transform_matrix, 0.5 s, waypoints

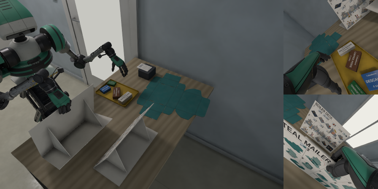R 586 -112 1134, -17 -3 -99, 97 16 -17, 0, tips 16 36 124, 22 49 125, 4 49 123, -13 47 121, -27 49 109. L 421 441 969, -1 0 -100, -100 -8 1, 96, tips 15 12 123, 21 -106 124, 4 -106 125, -13 -107 122, -28 -104 102. Base. Camera 1378 -418 1931, -47 56 -69, 77 63 -1
right matrix: -0.163 0.972 -0.170 0.586 0.987 0.160 -0.027 -0.112 0.001 -0.172 -0.985 1.134; gripper: 0.000; thumb: 0.016 0.036 0.124; index: 0.022 0.049 0.125; middle: 0.004 0.049 0.123; ring: -0.013 0.047 0.121; little: -0.027 0.049 0.109
left matrix: 0.080 -0.997 -0.009 0.421 -0.997 -0.080 -0.001 0.441 0.001 0.009 -1.000 0.969; gripper: 0.096; thumb: 0.015 0.012 0.123; index: 0.021 -0.106 0.124; middle: 0.004 -0.106 0.125; ring: -0.013 -0.107 0.122; little: -0.028 -0.104 0.102
base: 0.000 0.000 0.000

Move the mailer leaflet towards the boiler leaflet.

right matrix: -0.161 0.973 -0.168 0.649 0.987 0.159 -0.028 -0.242 -0.001 -0.170 -0.985 1.143; thumb: 0.016 0.060 0.115; index: 0.019 0.033 0.117; middle: 0.004 0.043 0.120; ring: -0.011 0.045 0.119; little: -0.028 0.049 0.109
left matrix: 0.080 -0.997 -0.009 0.421 -0.997 -0.080 -0.002 0.442 0.001 0.009 -1.000 0.969
base: 0.000 0.000 0.001
